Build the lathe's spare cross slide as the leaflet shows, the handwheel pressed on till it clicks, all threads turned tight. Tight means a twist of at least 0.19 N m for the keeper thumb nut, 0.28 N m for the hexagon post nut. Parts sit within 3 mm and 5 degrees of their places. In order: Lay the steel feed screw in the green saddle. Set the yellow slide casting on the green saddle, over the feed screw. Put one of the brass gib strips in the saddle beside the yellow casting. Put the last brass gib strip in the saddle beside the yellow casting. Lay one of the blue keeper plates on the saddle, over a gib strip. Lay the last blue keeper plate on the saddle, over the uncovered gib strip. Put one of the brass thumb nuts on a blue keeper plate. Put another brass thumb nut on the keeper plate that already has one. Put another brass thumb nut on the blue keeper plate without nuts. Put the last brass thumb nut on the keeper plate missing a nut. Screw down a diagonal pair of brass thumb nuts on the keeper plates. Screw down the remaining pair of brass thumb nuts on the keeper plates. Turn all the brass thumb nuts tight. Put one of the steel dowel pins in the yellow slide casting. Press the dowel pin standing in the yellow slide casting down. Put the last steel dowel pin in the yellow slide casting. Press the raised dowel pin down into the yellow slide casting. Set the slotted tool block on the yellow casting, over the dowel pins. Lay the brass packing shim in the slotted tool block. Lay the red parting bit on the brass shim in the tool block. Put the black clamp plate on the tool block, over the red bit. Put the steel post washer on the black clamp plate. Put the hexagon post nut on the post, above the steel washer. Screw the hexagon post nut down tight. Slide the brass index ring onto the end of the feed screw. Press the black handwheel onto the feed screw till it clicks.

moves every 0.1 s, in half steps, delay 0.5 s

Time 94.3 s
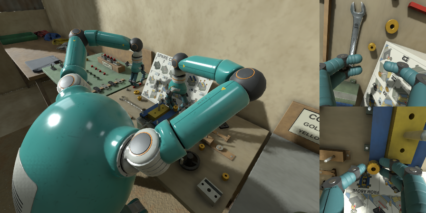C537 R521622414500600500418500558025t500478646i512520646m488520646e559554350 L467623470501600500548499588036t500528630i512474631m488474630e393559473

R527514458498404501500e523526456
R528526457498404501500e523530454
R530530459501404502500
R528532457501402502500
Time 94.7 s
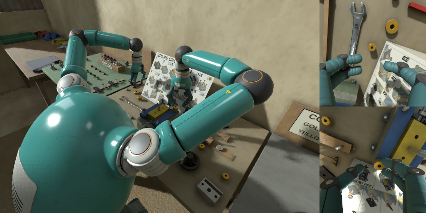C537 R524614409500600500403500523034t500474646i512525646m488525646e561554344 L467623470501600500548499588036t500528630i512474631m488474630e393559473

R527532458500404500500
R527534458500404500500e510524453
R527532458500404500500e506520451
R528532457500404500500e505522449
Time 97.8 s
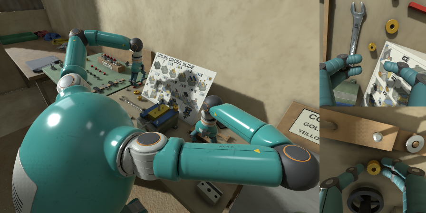C537 R550647372500600500587500451034t500474646i512525646m488525646e571577302 L467623470501600500548499588036t500528630i512474631m488474630e393559473

Rt500503498i500498499m500498499
Rt500510496i500494498m500493498
Rt500516494i500491496m500489496
R497484500500496500500t500512496i500492497m500491497e496484498
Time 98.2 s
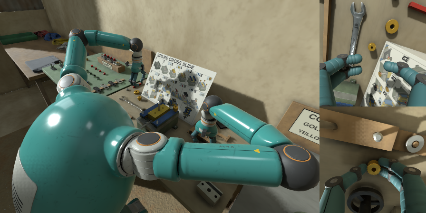C537 R550647372500600500587500451020t500482646i512518647m488518647e571577302 L467623470501600500548499588036t500528630i512474631m488474630e393559473

R493454500500488500500m500491497e493476497
R480440507500468500500i500491497m500490497
R463450514500438500500
R451464518500418500500t500513495i500490496m500489496
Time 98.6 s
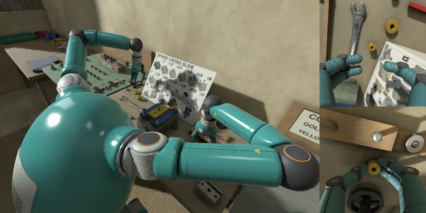C537 R550647372500600500587500451016t500483645i512516647m488517647e571577302 L467623470501600500548499588036t500528630i512474631m488474630e393559473

R447470519500412500500t500514494i500488496m500488496
R447470519500410500500t500515493i500488495m500487495
R447470519498410501500e504486549
R448472518498412501500e501482549
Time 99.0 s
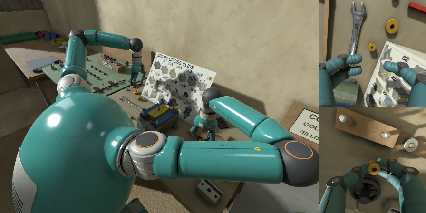C537 R546637373500600500595500468015t500484645i512516646m488517647e570573302 L467622470501600501548499588036t500528630i512474631m488474630e393559473

R448472518500410500500t500515494
R448470518500410500500
R450470519498410501500
R448470520500410503500e493492559
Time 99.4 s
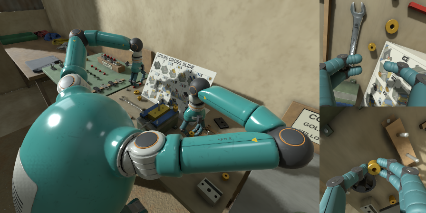C537 R536631377501600501596499527015t500484645i512516646m488517647e571572311 L467623470500600501548499588036t500528630i512474631m488474630e393559473

R447470519501410502500e489490560
R447470519500412500500e487490564
R447470519500410500500e484492566
R450476519500410500500e484498563
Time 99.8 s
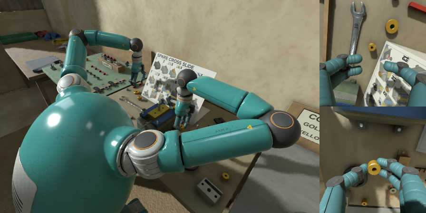C537 R523624381501600500551499586015t500484645i512516646m488517646e571569323 L467623470500600501548499588036t500528630i512474631m488474630e393559473

R450484519498412501500e479502567
R453498517498420501500
R461516514501434502500
R474520509501456502500
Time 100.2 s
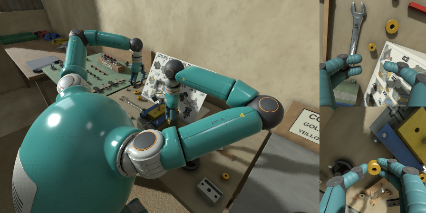C537 R511617386500600500484500599015t500484645i512516646m488517646e569568337 L467622470500600501548499588036t500528630i512474631m488474630e393559473

hold
hold
R502500499500500500500
R500500500
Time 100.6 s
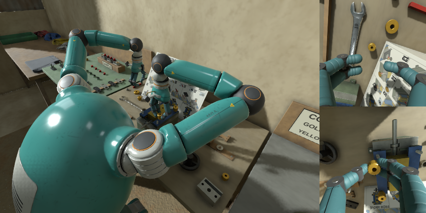C537 R501615389500600500433500574015t500484645i512516646m488517646e564568351 L467623470500600501548499588036t500528630i512474631m488474630e393559473

hold
R500502500503500500500
R502506499506500501500
R503510498507500500500
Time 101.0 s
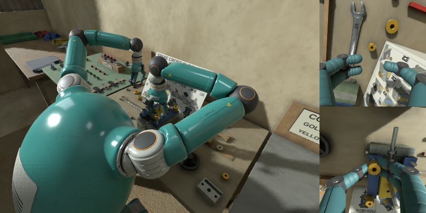C537 R498617390500600500420499560015t500484645i512516646m488517646e563571356 L467623470501600501548499588036t500528630i512474631m488474630e393559473

R502510499506500501500
R500510500
R500510500
R500512500
R500512500
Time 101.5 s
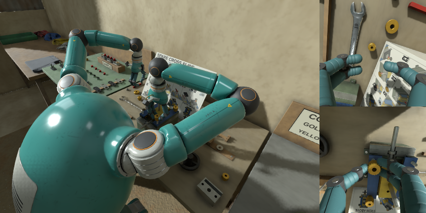C537 R498618390499600503420498560015t500484645i512516646m488517646e564572355 L467623470501600500548499588036t500528630i512474631m488474630e393559473

R500510500e502498496
R500510500
R500506500
R500500500 L500500500
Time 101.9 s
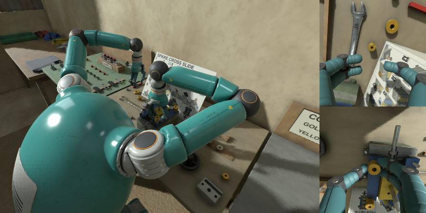C537 R498621390499600505420496559015t500484645i512516646m488517646e564573354 L467623470501600500548499588036t500528630i512474631m488474630e393559473

hold
hold
hold
hold
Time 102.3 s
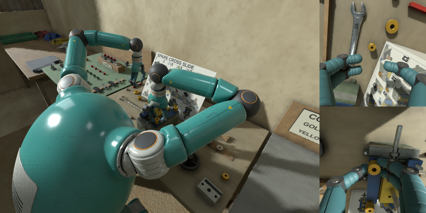C537 R498623390499600505420496559015t500484645i512516646m488516646e565574354 L467623470500600500548499588036t500528630i512474631m488474630e393559473

hold
R500500500500508500500
R500500500500546500500
R499500498500588500500
R497500500500606500500e490468500
R497502500500608500500
R497502500501608502500e489466495
R498500501501610502500
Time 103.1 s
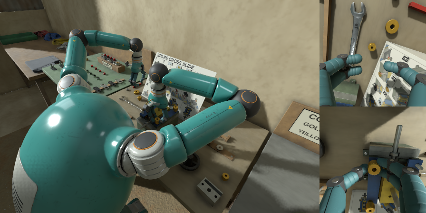C537 R498623390499600505420496560015t500484645i512516646m488516646e565574354 L467623470501600500548499588036t500528630i512474631m488474630e393559473

R498500501498610501500
R498500501498610501500
R498500501500610503500e493476493
R500502503501608502500
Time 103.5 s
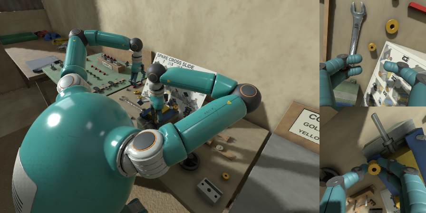C537 R498623390502600504482496598015t500484645i512516646m488516646e563568354 L467622470501600501548499588036t500528630i512474631m488474630e393559473

R501500502501608502500e492474489
R501500502501610502500
R501500502501608502500e494474485
R500500500503610500500
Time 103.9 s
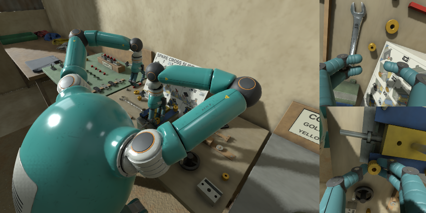C537 R497623390503600501561497579015t500484645i512516646m488516646e561562353 L467623470501600500548499588036t500528630i512474631m488474630e393559473

R502500499503610500500
R502502499501610502500e489472485
R502502499500608500500
R502500499500610500500
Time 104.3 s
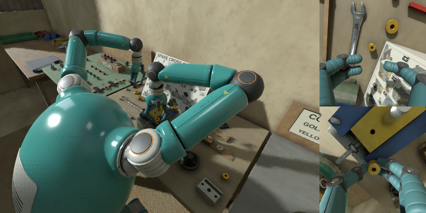C537 R497623390502600500598498519015t500484645i512516646m488516646e559556351 L467623470501600500548499588036t500528630i512474631m488474630e393559473

R500500497500610500500e485472489
R500502497500608500500
R500502497500608500500
R500500497500608500500e492488496
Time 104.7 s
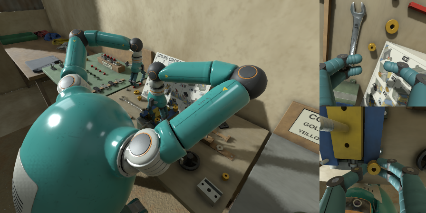C537 R497623391500600501580500440015t500484645i512516646m488516646e557551348 L467623470501600500548499588036t500528630i512474631m488474630e393559473

R499502498500610500500
R499502498500610500500e498500501
R498500497500610500500
R498502497500608500500e501502502
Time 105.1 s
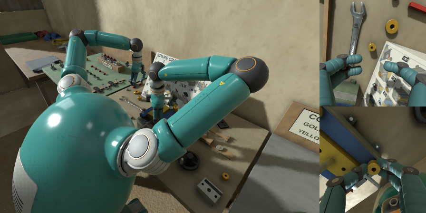C537 R498623391500600501499501400015t500484645i512515646m488516646e554545346 L467623470500600500548499588036t500528630i512474631m488474630e393559473

R498502497500610500500
R499502498498602501500
R497502500498564501500
R497500500
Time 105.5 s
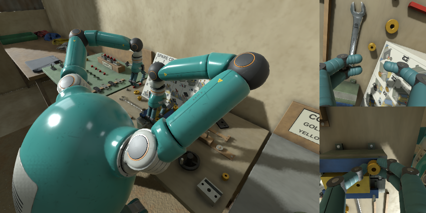C537 R498623391500600501426501433015t500484645i512515646m488516646e553543345 L467623470501600500548499588036t500528630i512474631m488474630e393559473

R497500500500502500500
hold
Rt500512495i500492498m500491497
R498498501500500500500t500504498i500497499m500497499
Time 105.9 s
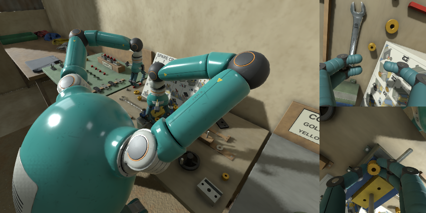C537 R498623391500600501400500507015t500484645i512515646m488516646e552541344 L467623470501600500548499588036t500528630i512474631m488474630e393559473

R501494502t500499500i500501500m500501500
Rt500498500i500502500m500502500
Rt500497500i500503500m500503500
Rt500497500i500503500m500504500
Rt500497500i500503500
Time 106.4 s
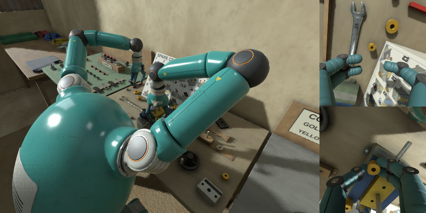C537 R498623390500600501402500518015t500483645i512515646m488516646e551540344 L467623470500600500548499588036t500528630i512474631m488474630e393559473

Rm500501500
Rt500498500m500501500
Ri500501500
Lt500505506i500494506m500494506
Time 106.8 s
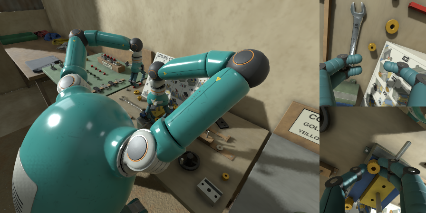C537 R498622391500600501402500518020t500481646i512518646m488518646e551540344 L467623470501600500548499588036t500528630i512474631m488474630e393559473

Ri500501500 Lt500518514i500479514m500480515
Lt500534516i500463516m500463516
Lt500540509i500460509m500460509
Lt500529502m500473502
Lt500515499i500487499m500487499
Lt500505499
